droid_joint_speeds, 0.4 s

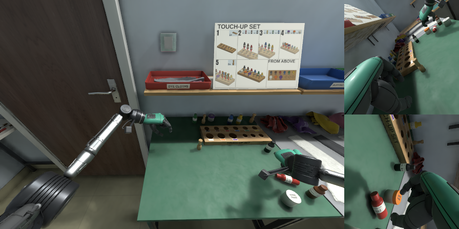R joints 43 92 -66 123 17 -68 54, 410 -490 824, -8 -62 -78, 99 -12 -1, 27, tips 15 18 124, 15 76 125, 7 44 74, -10 40 66, -21 39 60. L joints 52 20 -32 69 92 -72 -67, 582 35 868, 5 -43 -90, -11 89 -43, 21, tips 15 -22 124, 15 -71 125, 6 -44 75, -10 -40 66, -22 -39 59. Torso joints 230. Base. Head 0 28. Camera 154 0 1296, 81 0 -59, 0 -100 0

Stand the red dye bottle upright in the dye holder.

[0.00, -0.08, 0.01, -0.10, 0.08, -0.09, 0.11, 0.72, 0.000, 0.000, 0.000, 0.000, 0.000, 0.000, 0.000, 0.000, 0.000, 0.000, 0.000, 0.000, 0.000, 0.000, 0.000, 0.00, 0.00, 0.00, 0.00, 0.00, 0.00, 0.00, 0.78, 0.000, 0.000, 0.000, 0.000, 0.000, 0.000, 0.000, 0.000, 0.000, 0.000, 0.000, 0.000, 0.000, 0.000, 0.000, 0.000, 0.000, 0.000, 0.000, 0.00, 0.00]
